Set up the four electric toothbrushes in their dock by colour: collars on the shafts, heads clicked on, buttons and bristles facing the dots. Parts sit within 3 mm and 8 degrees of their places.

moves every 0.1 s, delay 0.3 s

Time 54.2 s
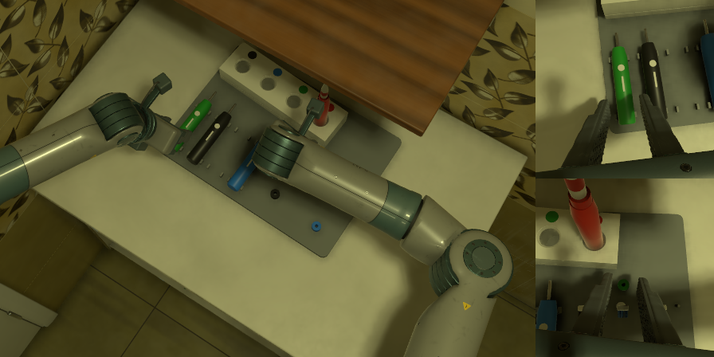C570 R526809376532588535574500433033e575752304 L456808389523591534583500444040e374737312

R501502500499500501495 L500502499
R502505501497500503500 L501506501
R503511502495499504500 L502512504499501500500
R504516503494499505500 L504517506
R504520503494499505500e499507499 L505521508
R504521503e499507499 L505523508
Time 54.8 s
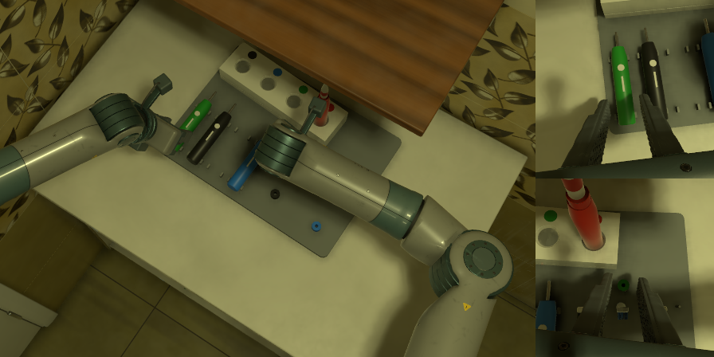C570 R527811377529590532574500433028e576752304 L456811389523591534582500443040e375738313

R503520502498500502500 L504520507
R502518502 L503517505
R501513501 L502512503
R500508501 L502507502
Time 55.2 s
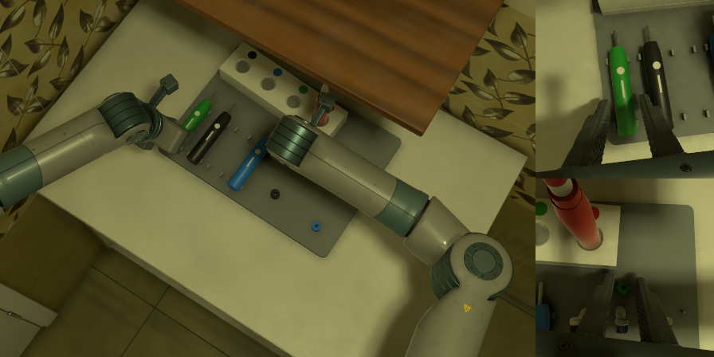C570 R528818378525593528575500433028e576754303 L458818392523591533582500443040e379742314

L501503501
R500501499
hold
hold
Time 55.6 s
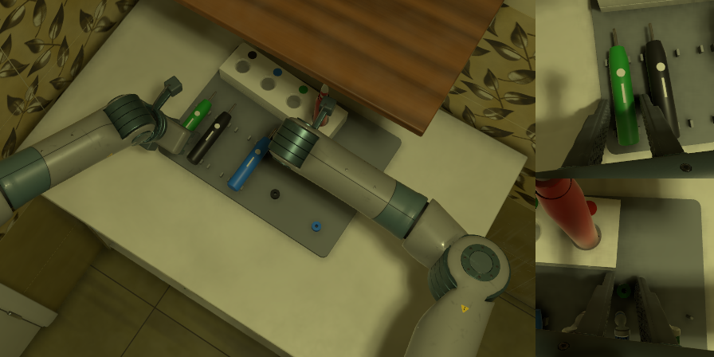C570 R529821378525593528574500433028e575756303 L459821393524591533582500443040e380744314

R500499499500500500472 L500499499501500500460
hold
hold
L499499499500500500500
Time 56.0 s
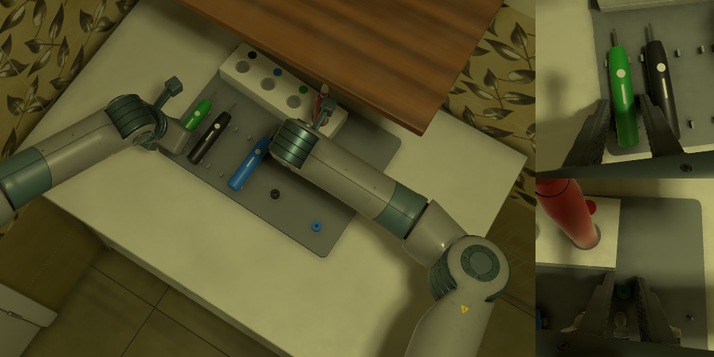C570 R529821378525593528575500433017e576756303 L459821393524591534582500443040e380744314

hold
hold
L500499498
hold
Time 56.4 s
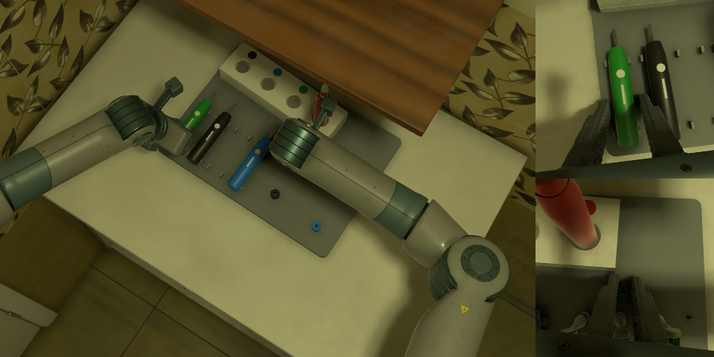C570 R529822378525593528575500433017e576756303 L459821393524591534582500443026e380745314

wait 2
R499495499 L500496498
R499490499 L500491498
R499478499 L500482499
R499467498500499500500 L500474499
R498459497501497501500 L503470497502502498500
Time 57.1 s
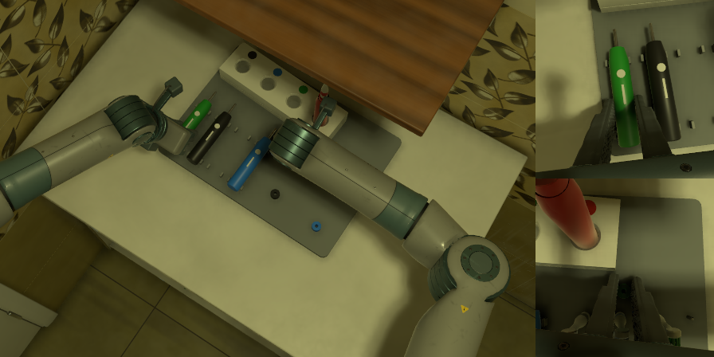C570 R529821378525593528575500433017e576756303 L459821393523591534582500443026e380744314

R496457495503493502500 L506470495504505496500
R493462492505489503500 L510477492508509492500
R491469490507485504500 L514482490510512490500
R489475488508481504500 L517488487512515487500
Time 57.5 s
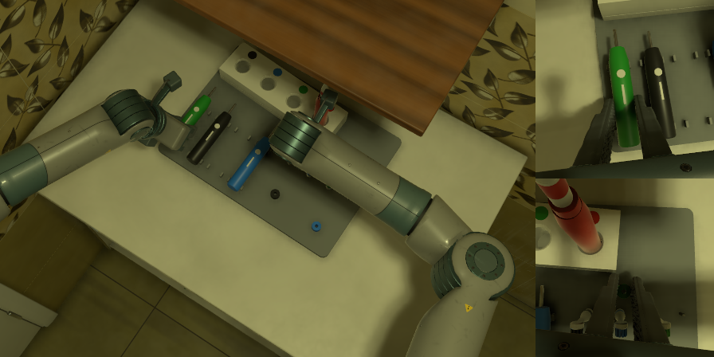C570 R528811378524593529576501435017e577751303 L460814393525591534582500442026e378740314

R488478487509480505500 L518490486513516487500
R487479487509479505500 L519492485514516486500
R486480486509479505500 L519492485514516486500
R486480486509479505500 L519492485514516486500e479523488
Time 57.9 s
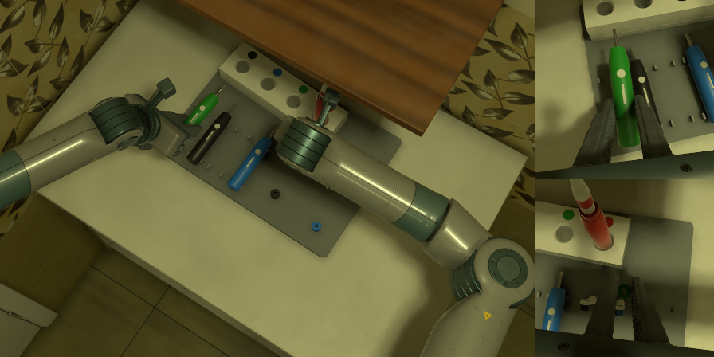C570 R525801375513590541587510451017e586748298 L465808390541582540571498430026e369743311

R487480486509479505500 L518491485514516486500e481522488
R487480486509479505500 L519491484514516486500
R487480485509478506500 L519491483513516486500
R486480485509478506500 L519491483513516486500
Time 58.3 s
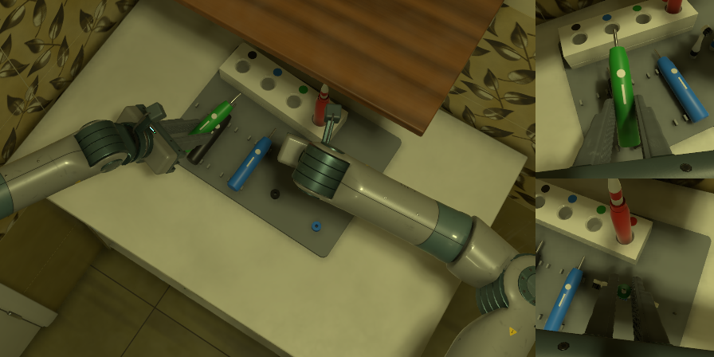C570 R521794371497586551595518474017e594748292 L471806385560568542558500418026e362750307

R486479485509478506500 L518491483513516486500
R486479484509479505500 L518491483514516486500
R486479484509479505500 L517491483514516486500
R486479484509479505500 L516491482514516486500
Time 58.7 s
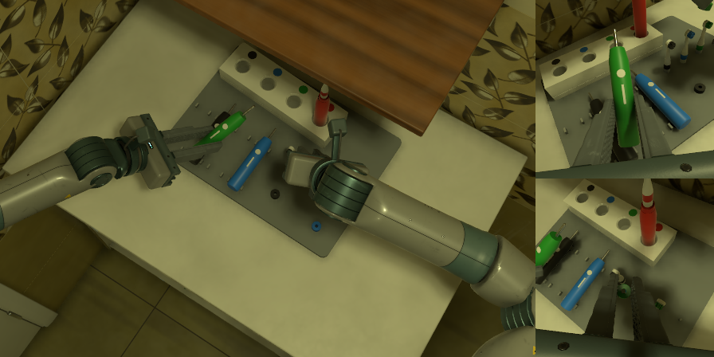C570 R517788366479579557597525500017e602748284 L477803380577551538542504409026e358758303

R486479483509479506500 L516490482514516486500
R486479483509479505500 L517490481515516486500
R486479483509479505500 L516490481515516485500
R487479483509479505500 L515491481514515486500
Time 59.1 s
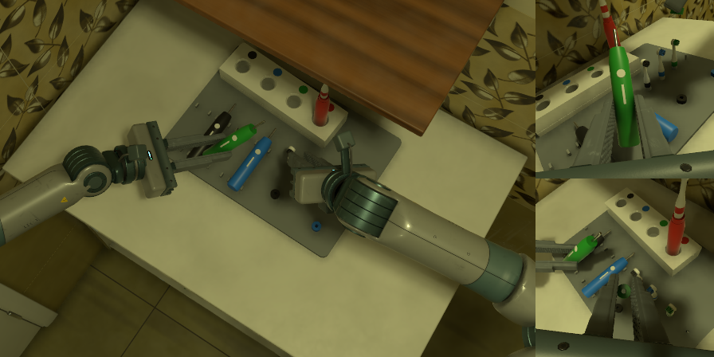C570 R512782362462572558592529525017e609748277 L483801375589534529527513404026e359775298

R488481484508481505500e513496484 L513491482513514487500
R490484486507484504500 L511492485511512489500
R493488490505489503500 L508494489508508492500
R495493494503493502500 L504496493505505495500
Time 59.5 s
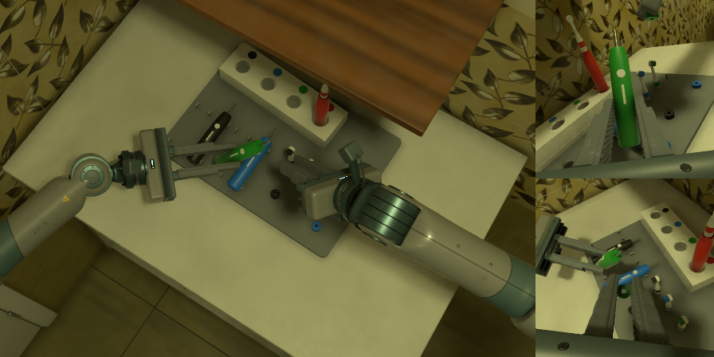C570 R508776356445564554582530548017e613747271 L488798369597516517513524404026e367792293

R497496497
R498498498
hold
hold
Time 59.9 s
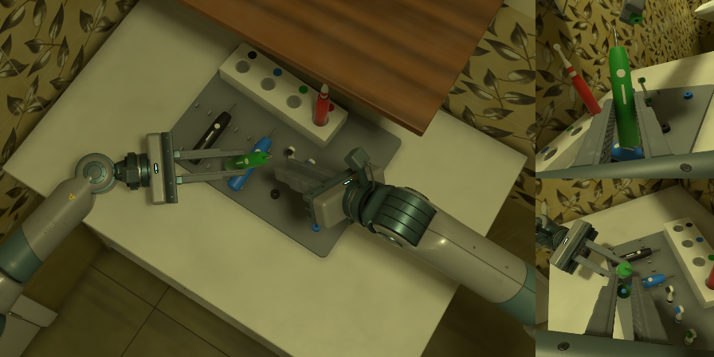C570 R506773354438560551576530557017e615746269 L490797366599508511508530405026e372797291

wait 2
R498497502
R495496506500501501500
R492493512
R490493516499501501500
R490494516499501501500
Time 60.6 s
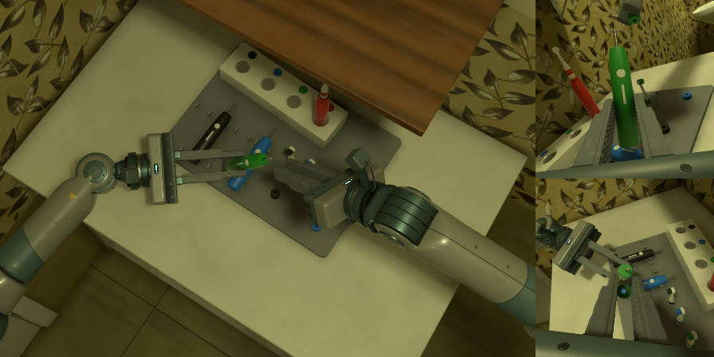C570 R506772355438560550576530558017e614746270 L490797366599508510507531405026e372797291

R491498512
R492502507
R493505504
R494507502
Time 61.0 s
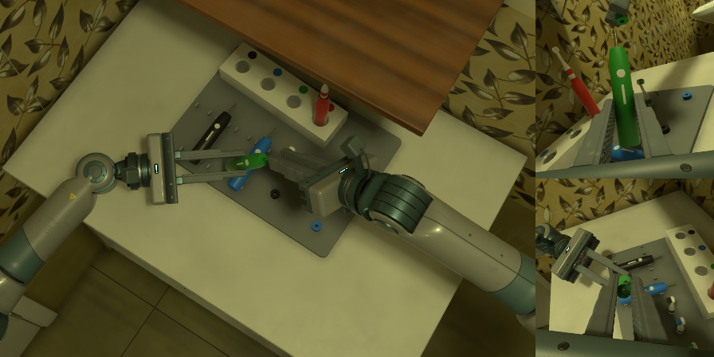C570 R504771360437560550576532557017e611746274 L490797366599508510507531405026e372797291

R493507502
R494506501
R495505500
hold
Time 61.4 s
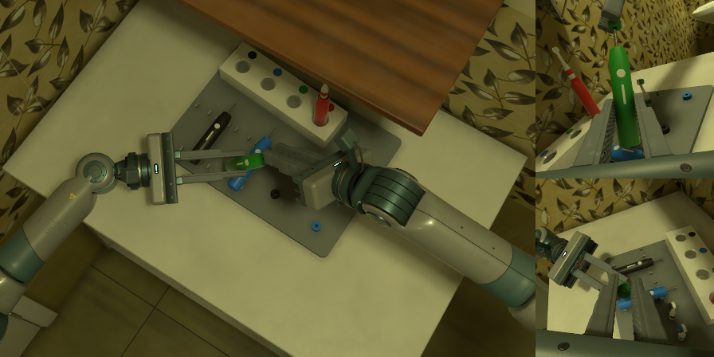C570 R502773361438559551576532556017e610748276 L490797366599508510507531405026e372797291

hold
hold
R498500499
R497502500
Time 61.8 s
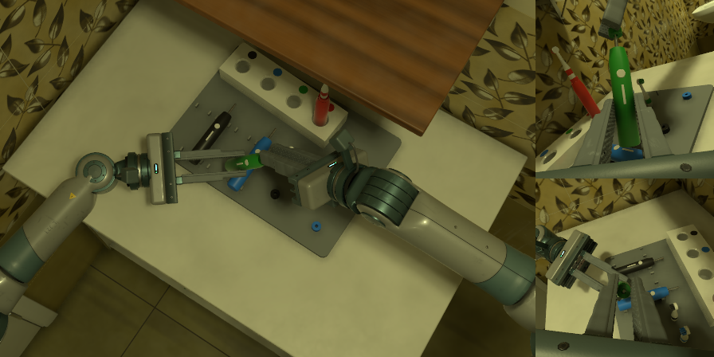C570 R500775362438559551576532556017e609748277 L490797366599508510507531405026e372797291

R495505501
R494507501
R493508501
R494508501
R495506500
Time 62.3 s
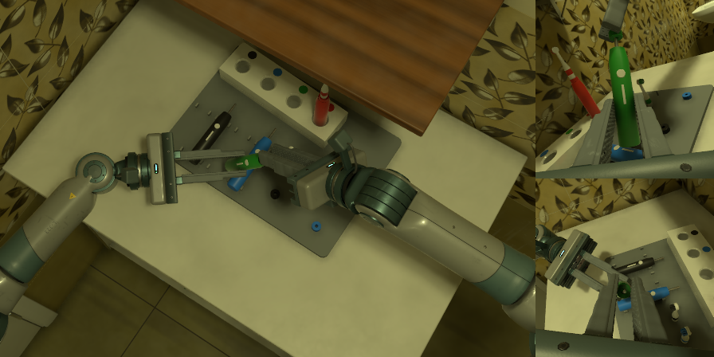C570 R499776362437560551576532556017e608749277 L490797366599508510507531405026e372797291

R497503500500500500515
R498501499
hold
hold
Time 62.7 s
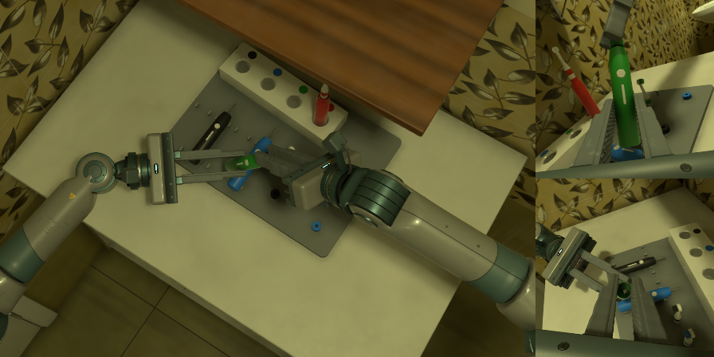C570 R498778363437559551576532556022e607751278 L490797366599508510507531405026e372797291

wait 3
R501495497
R505492495
R512486492
R519485489500500498500
R528493488500500495500
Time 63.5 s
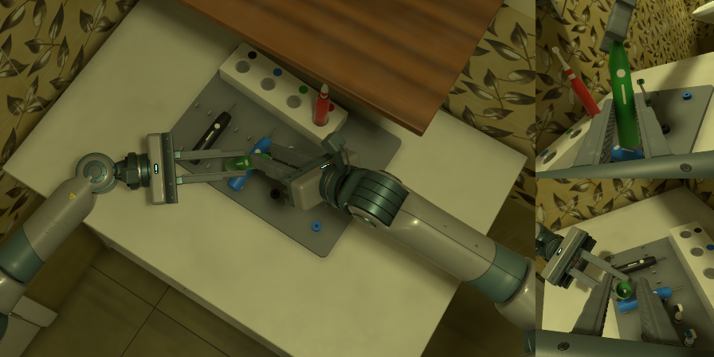C570 R498778363437559551576532556032e608750278 L490797366599508510507531405026e372797291

R536507489500500491500
R545526492500500486500
R550540494500500482500
R551551496500500481500
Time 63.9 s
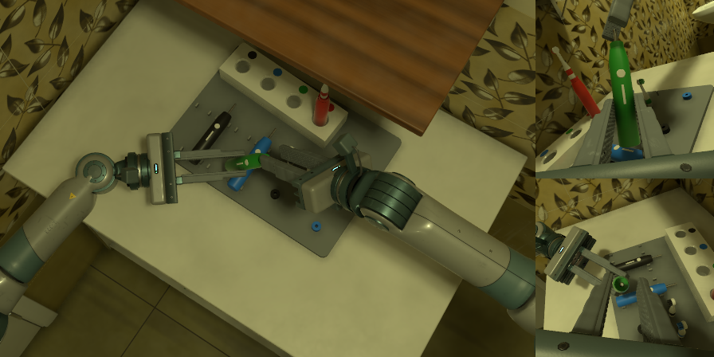C570 R506776359440562551578529556032e612747273 L490797366599508510507531405026e372797291

R549556497500500481497
R543559498500500483500
R537557499500500485500e503508493
R528548499500500489500
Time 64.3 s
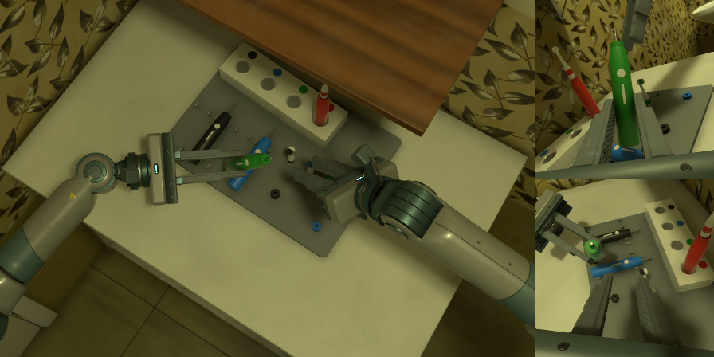C570 R523790358453572551582513556029e616748266 L490797366599508510507531405026e372797291

R519534499500500492500
R510519499
hold
R501502499
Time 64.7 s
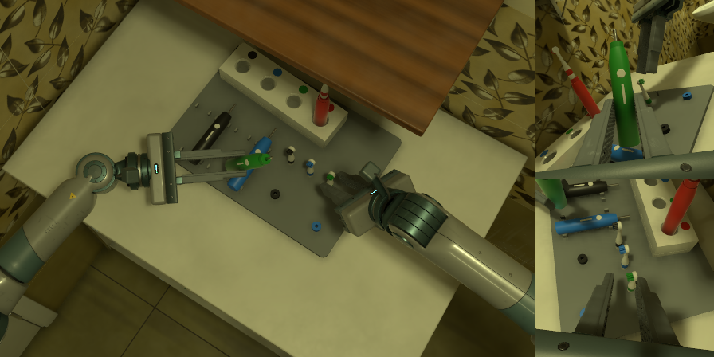C570 R533807358463578551582502557029e618751264 L490797366599508510507531405026e372797291

hold
hold
hold
hold
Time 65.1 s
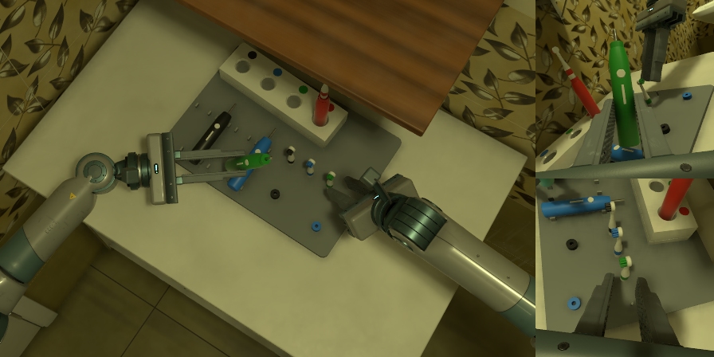C570 R534809358465579551583501556029e618751263 L490797366599508510507531405026e372797291

hold
R498498499
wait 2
R497501501
R496505503501501500500
R494511507
R492516510
R490519512500501499500
R490519512
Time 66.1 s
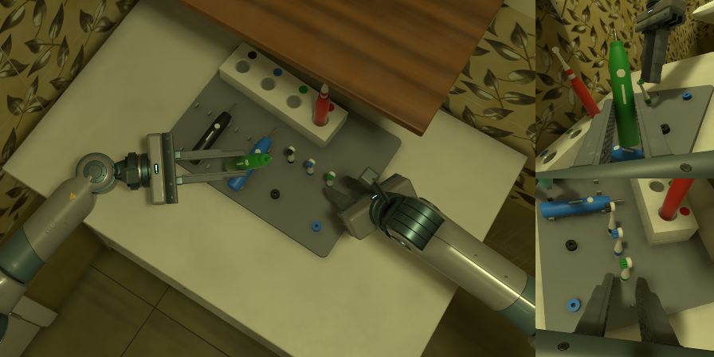C570 R533811359465579551583500556029e617752264 L490797366599508510507531405026e372797291

R491516510
R493512508
R495508505
R496505503
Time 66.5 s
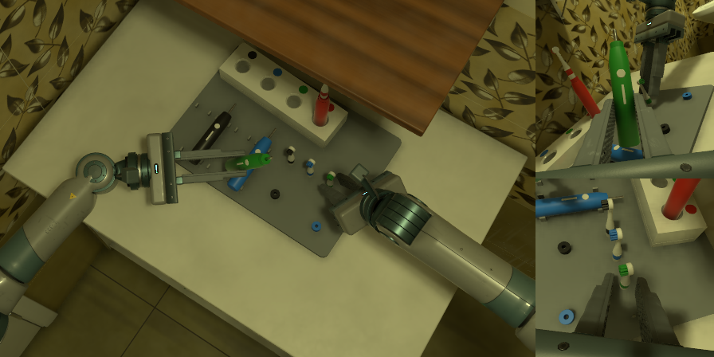C570 R530818364466579551583500555029e613756269 L490797366599508510507531405026e372797291

R498503502
hold
hold
hold
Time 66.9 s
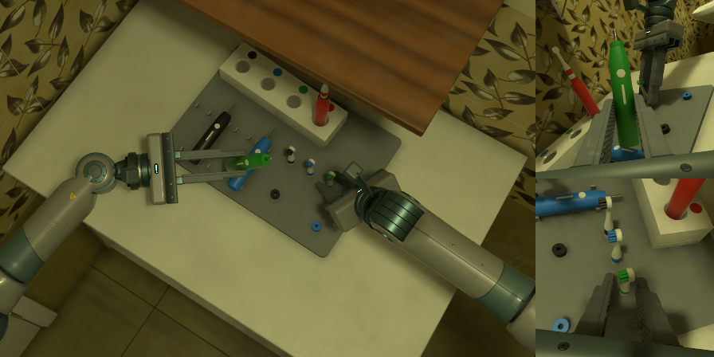C570 R529820365466579551583500555029e612757270 L490797366599508510507531405026e372797291

R499498499500500500471
hold
hold
hold
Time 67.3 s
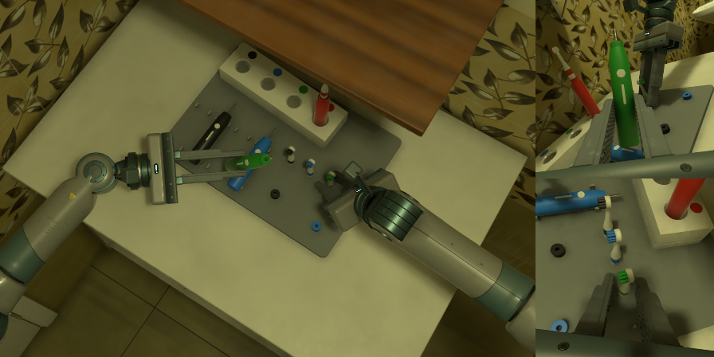C570 R529820365466579551583500555014e612757270 L490797366599508510507531405026e372797291

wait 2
R499496499
R499493498
R499486498
R500480498
R501473496
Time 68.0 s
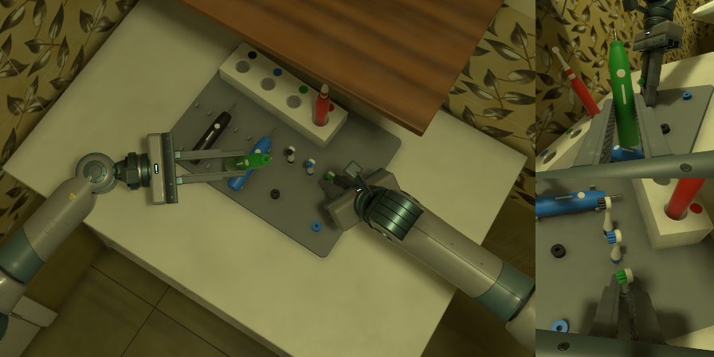C570 R529819365466579551583500555012e612757270 L490797366599508510507531405026e372797291

R503469492500501501500
R503466487501503503500
R502465484501506505500
R496465485501510509500
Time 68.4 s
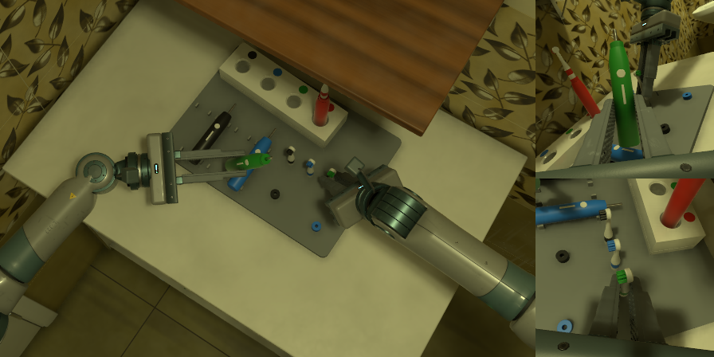C570 R530812364466579551584500555012e613754270 L490797366599508510507531405026e372797291

R491467488500514512500
R485470491500516515500
R483471493501517516500
R482472494501518516500
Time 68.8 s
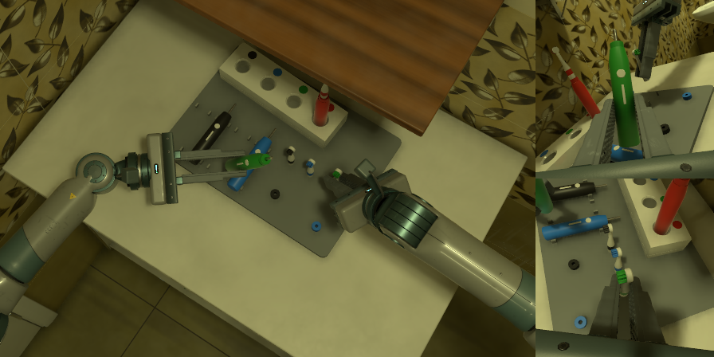C570 R529800360465575556589508544012e616751266 L490797366599508510507531405026e372797291

R482472494501518516500
R482472493501518516500
R483472493501519517500
R483471493501519517500
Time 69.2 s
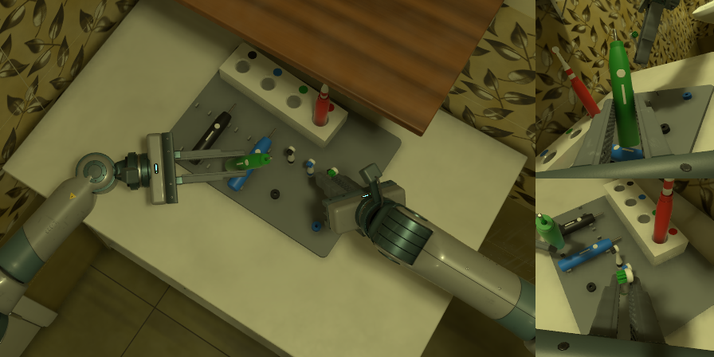C570 R524792358464568564593525526012e617752265 L490797366599508510507531405026e372797291

R483472493501519517500
R483473494501518516500
R485475494501516514500
R488479495501513511500
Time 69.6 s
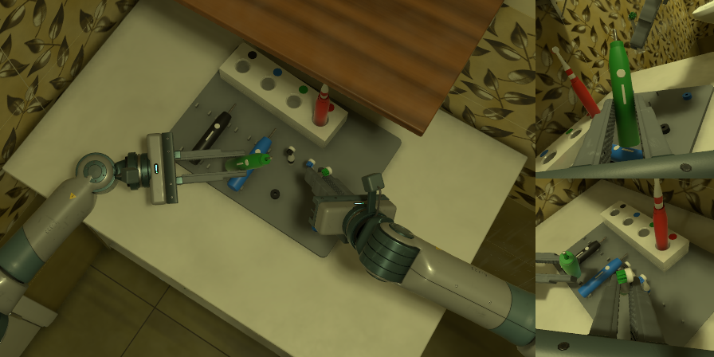C570 R519784356466562571591540509012e615754267 L490797366599508510507531405026e372797291

R491485496501510508500
R495491497501506505500
hold
hold
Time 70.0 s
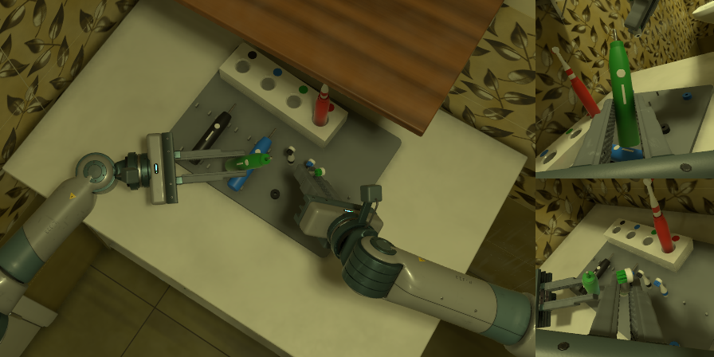C570 R515777355470556577585553495012e612757270 L490797366599508510507531405026e372797291

R499499499
hold
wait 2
R496497501
R492494503
